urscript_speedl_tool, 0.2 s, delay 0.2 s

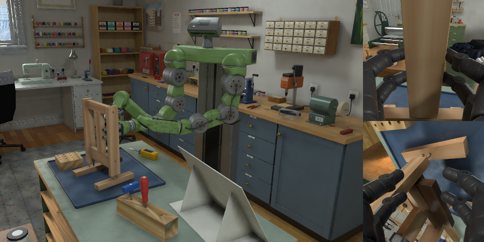R -412 590 1671, -33 78 -54, 81 52 26, 50, tips 18 -33 146, 18 33 147, -18 33 146, -18 -33 147. L -380 502 1524, -72 -2 -70, -70 1 72, 42, tips 19 31 143, 18 -27 144, -18 -27 144, -18 31 145. Base. Camera 747, 0 28 96, 100 -2 0

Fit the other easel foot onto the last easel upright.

speedl(in_tool([0.000, 0.000, 0.000, 0.00, 0.00, 0.00]), a=5) # right
rq_move(153) # right
set_thumb([0.000, 0.000, 0.000]) # right
set_index([0.000, 0.000, 0.000]) # right
set_middle([0.000, 0.000, 0.000]) # right
set_ring([0.000, 0.000, 0.000]) # right
speedl(in_tool([-0.018, 0.001, -0.002, 0.00, 0.00, 0.00]), a=5) # left
rq_move(199) # left
set_thumb([0.000, 0.000, 0.000]) # left
set_index([0.000, 0.000, 0.000]) # left
set_middle([0.000, 0.000, 0.000]) # left
set_ring([0.000, 0.000, 0.000]) # left
set_base([0.000, 0.000, 0.00])
